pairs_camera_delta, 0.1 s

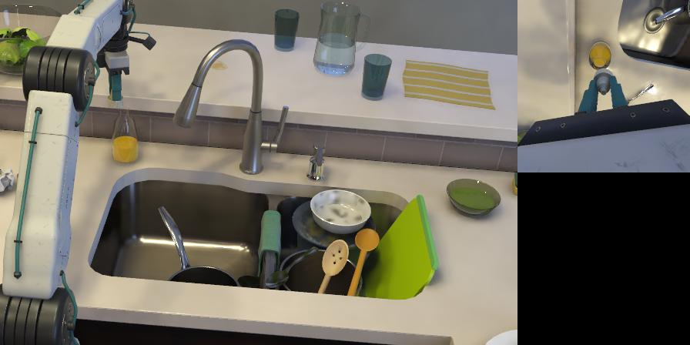R -349 -194 1885, -8 83 55, 36 54 -76, 22. Camera 1098, 7 -83 -55

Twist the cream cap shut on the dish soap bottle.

position x=+10 y=+1 z=+10 rotation rx=+0.2 ry=-2.9 rz=-1.9 grip=-22
